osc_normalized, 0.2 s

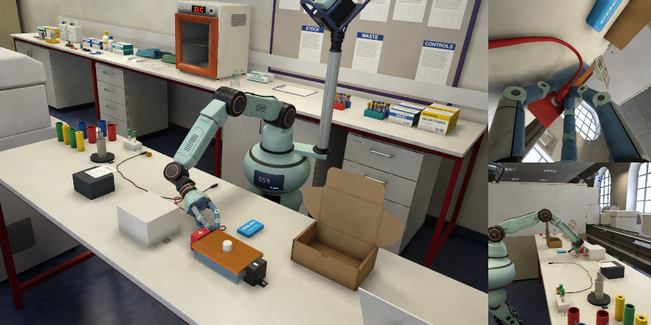R 683 -35 951, 48 78 -41, 14 39 91, 17, tips 0 -32 147, 7 4 147, -7 4 147. Base. Camera 1723 380 1697, -87 -27 -41, -32 95 5

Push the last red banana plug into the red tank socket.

[-0.004, 0.002, 0.000, -0.013, -0.025, -0.042, 0.86, 0.000, 0.031, 0.004, -0.022, -0.013, 0.001, 0.020, -0.013, 0.003, 0.000, 0.000, 0.000]
